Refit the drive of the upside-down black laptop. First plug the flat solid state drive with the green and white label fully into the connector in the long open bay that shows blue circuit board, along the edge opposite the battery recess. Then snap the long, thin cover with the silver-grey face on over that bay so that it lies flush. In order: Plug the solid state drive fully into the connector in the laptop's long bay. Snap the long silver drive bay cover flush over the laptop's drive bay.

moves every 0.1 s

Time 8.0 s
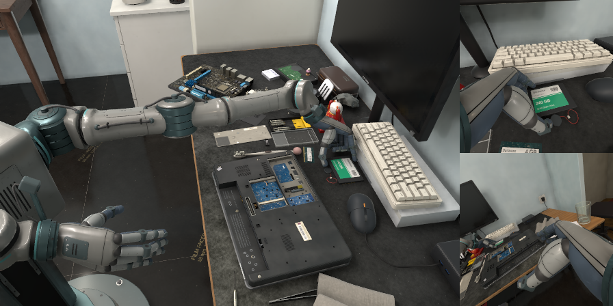C542 R455631344552548570582494443093t515490622i521603619m504605623r487605619l472601598e358584261 L574670427509582444403495478050t515499622i515406621m506463586r491469578l482468570e464627421

Lt500488500i500511502
hold
Li500512501
L500501500t500501500i500501500
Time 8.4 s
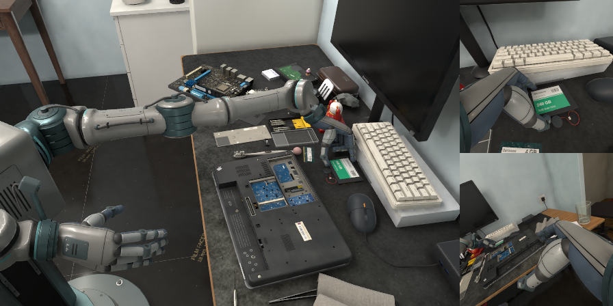C542 R455631344552548570582494443093t515490622i521603619m504605623r487605619l472601598e358584261 L574670427509582444403495478039t515492622i515413622m506463586r491469578l482468570e464627421

Lt500497500i501505501m500501498r500500498l501500499
Lt500492500i501510501m500502496r500501496l502501496
Lt500490500i501512501m500502496r500501496
Lt499488499i500514501m500502496r500501496l502501496
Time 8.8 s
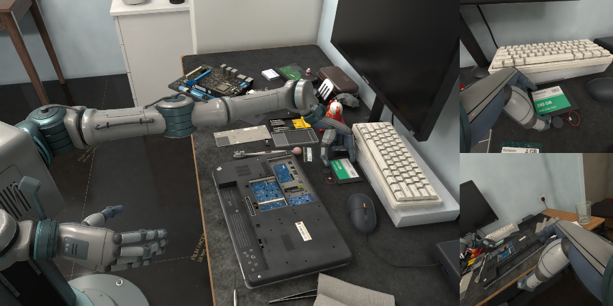C542 R455631344552548570582494443093t515490622i521603619m504605623r487605619l472601598e358584261 L574670427509582443403495478037t516492622i516416623m506465583r492470575l483469567e464627421

Lt499487498m500502496r500501496l501501496
Lt499489499i501512500m501501496r500501496l501501496
Li501510500m501501496r500501496l501501496
L500500500m500501496r500501496l501500496
